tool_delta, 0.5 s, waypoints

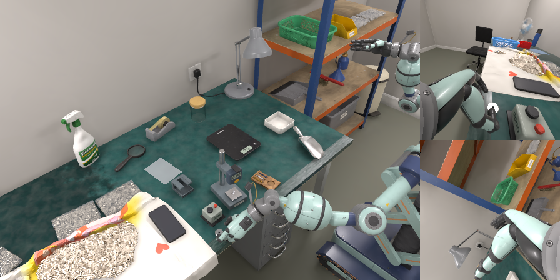R 643 695 1432, -100 -4 -7, -8 26 96, 96, tips 15 -12 123, 21 106 124, 4 106 125, -13 107 122. L 3 1038 712, -57 75 32, 49 0 87, 26, tips 16 -19 106, 16 -75 108, 6 -43 74, -10 -41 66. Camera 1072, -2 65 76, 100 4 0

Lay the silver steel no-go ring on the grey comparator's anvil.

L489495537500500500501t500500500i500500500m500500501r500500500
